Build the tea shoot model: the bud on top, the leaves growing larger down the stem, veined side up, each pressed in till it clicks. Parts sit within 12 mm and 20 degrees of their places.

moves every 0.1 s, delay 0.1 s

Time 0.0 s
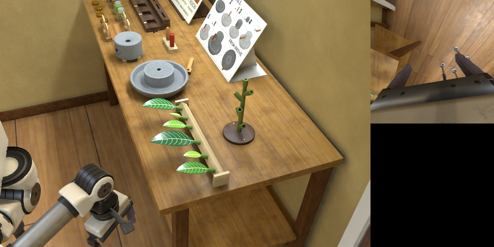C543 R457728392511599502449507415110e386693330

hold
B501502500
B503506500
B505511500
B508517500
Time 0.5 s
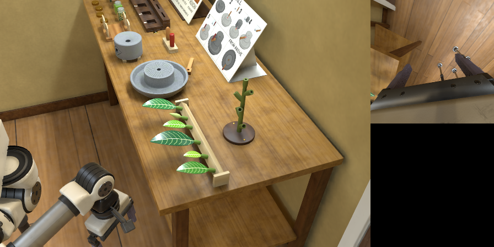C543 R458728394511599502449508415110e387693332

B511523500
B513529500
B515533500
B516536500
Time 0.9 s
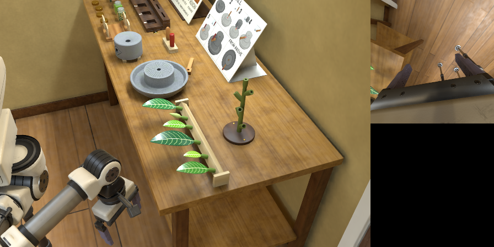C543 R460728407511599502449508415110e390693345

B517538500
B519541500
B520542500
B520543500
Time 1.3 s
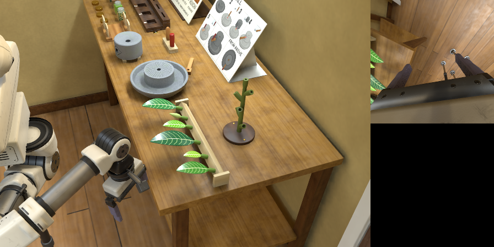C543 R464728423511599502449508415110e393693358

B519542499
B518541499
B518539500
B517536500
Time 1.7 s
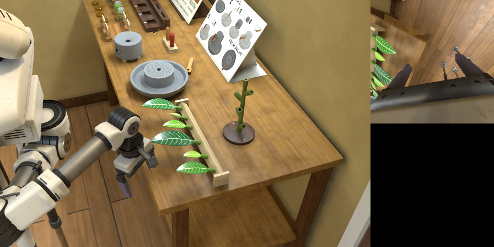C543 R469728444511599502449507415110e398693382

B515532500
B512528500
B510524500
B508518500
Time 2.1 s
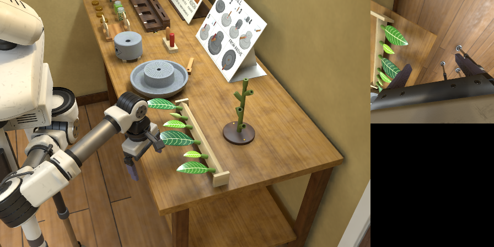C543 R472728458511599502449507415110e401693396

B506512500
B504507500
hold
hold
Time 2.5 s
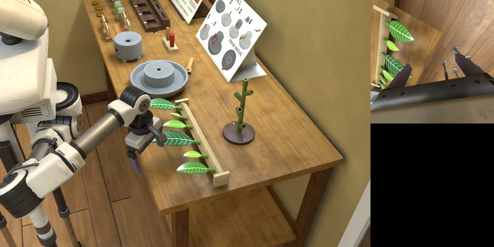C543 R473728462511599502448507415110e402693399

hold
hold
hold
R508504511500495497460
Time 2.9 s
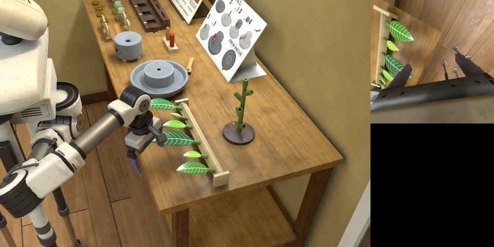C543 R473728461511599502449507415110e402693399

R517508522500490494460
R523511529500487492460
R525511533500485491460
R526511535501484491460
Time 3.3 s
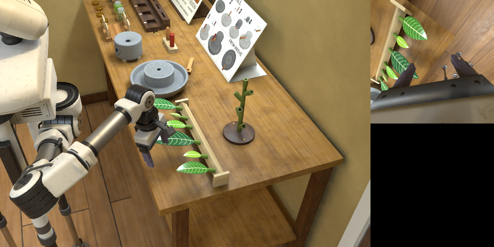C543 R482732473521598505466512407076e414694400

R527512535501484491460
R527513535501485490463
R526512535500485490500
R526512535500484490500
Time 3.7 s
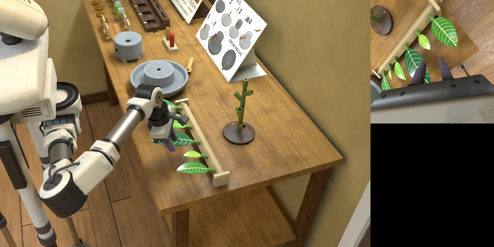C543 R493738488531594511489515402024e430696403

R526513535501484490500
R526514534501485490500
R525514533501485490500
R522515530501487492500
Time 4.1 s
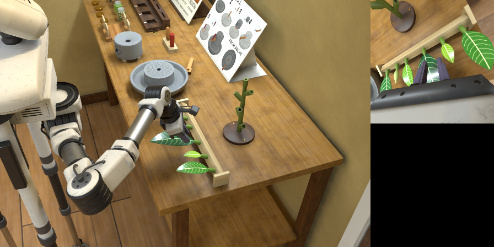C543 R503743500540590518511515402024e440699406

R517515525500491494500
R510510514500495496500
R504503505
hold
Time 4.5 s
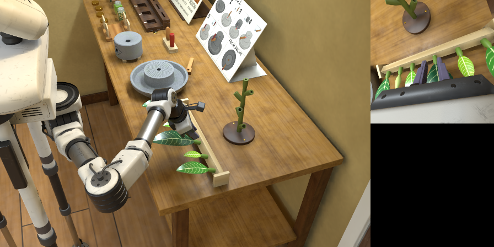C543 R509748509544587524524514404024e450703411

hold
R504509500
R508517500
R507520501499500500500
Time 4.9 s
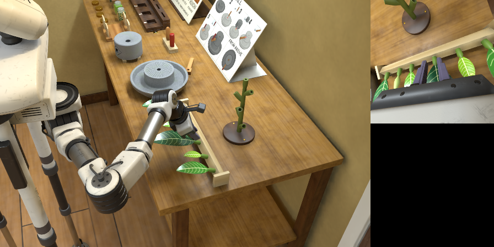C543 R511752509544587524524514404024e451705411

R504519502
R502516502
R501512501
R501507501
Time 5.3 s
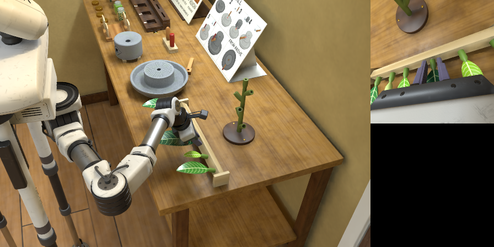C543 R512759510544587523524513404024e452708412

hold
hold
R499500500500500500476
hold
R500500500
